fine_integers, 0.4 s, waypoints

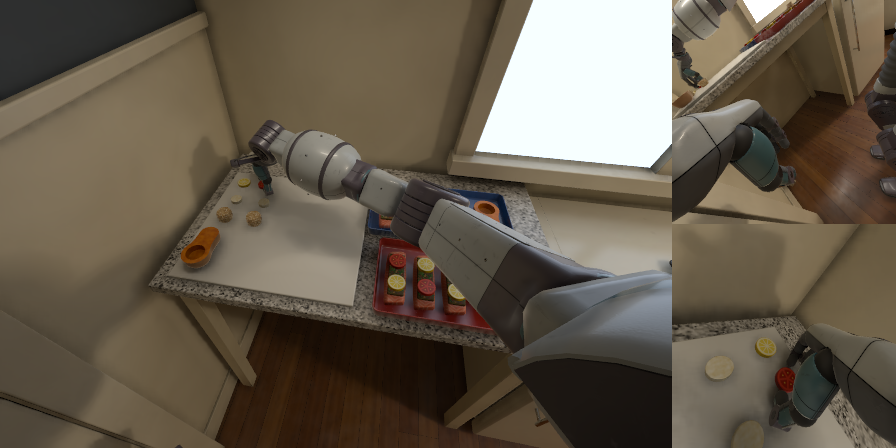R 923 -150 913, 1 -1 -100, 100 0 1, 30, tips 24 23 135, 24 93 136, 9 54 93. L 270 244 787, 5 -6 -100, -49 87 -8, 35, tips 22 -30 153, 30 -85 155, 6 -86 154. Base. Head -25 46. Camera 111 -34 1542, 63 -29 -72, -42 -91 0
92273,-14980,91293,22173,22066,16,3036,2425,2300,13471,2415,9342,13602,851,5410,9276,27007,24416,78655,-7979,30070,-1164,3489,2179,-3025,15311,2982,-8534,15499,605,-8573,15438,0,0,0,-4341,8036

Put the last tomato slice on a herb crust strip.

92204,-14951,90937,22196,22107,-83,2135,2425,2939,13292,2569,8626,13475,852,5411,9234,27092,24398,78645,-7981,30069,-1165,3467,2171,-3037,15311,3056,-8599,15421,604,-8554,15431,2,0,2,-4330,8032
